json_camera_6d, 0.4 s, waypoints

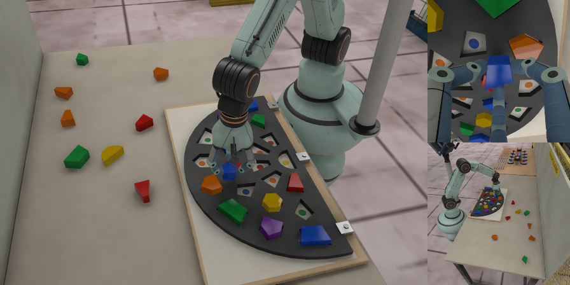R 39 59 896, -2 73 68, -87 -36 35, 32, tips 0 -24 146, 21 12 146, -21 12 146. Base. Camera 742, 2 -73 -69
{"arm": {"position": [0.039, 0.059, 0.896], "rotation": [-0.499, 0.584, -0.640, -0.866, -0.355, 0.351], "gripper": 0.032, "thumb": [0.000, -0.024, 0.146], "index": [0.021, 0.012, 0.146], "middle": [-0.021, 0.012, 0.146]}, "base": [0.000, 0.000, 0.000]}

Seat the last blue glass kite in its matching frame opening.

{"arm": {"position": [0.079, 0.083, 0.887], "rotation": [-0.658, 0.506, -0.558, -0.753, -0.454, 0.477], "gripper": 0.018, "thumb": [0.000, -0.015, 0.143], "index": [0.011, 0.004, 0.141], "middle": [-0.012, 0.007, 0.142]}, "base": [0.000, 0.000, 0.000]}
